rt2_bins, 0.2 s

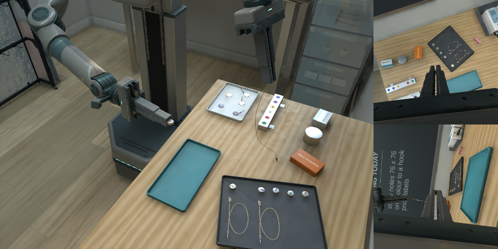R 577 467 146, 17 99 0, 0 0 -100, 7. L 483 703 305, 13 34 -93, 98 -21 6, 5. Camera 1120 831 721, -65 -36 -67, -48 88 0

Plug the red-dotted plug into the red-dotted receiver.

0 128 128 128 128 128 128 254 142 101 103 123 132 150 255
